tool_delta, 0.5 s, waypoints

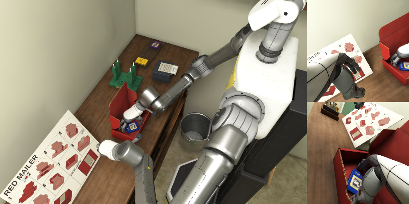R -90 1176 750, 0 100 1, -93 0 -38, 84, tips 11 2 133, 26 100 135, 7 103 135, -11 44 70. L -158 1021 519, 0 98 20, 90 9 -42, 51, tips 13 -17 134, 25 -85 136, 7 -84 135, -11 -43 72. Base. Camera 2014, 2 79 62, 100 -2 0

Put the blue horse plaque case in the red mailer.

R504493448500500500491t501504500i500495500m500495501r500500501 L500500500500500500499t500500500i500501499m500501500r500500500 B500500500
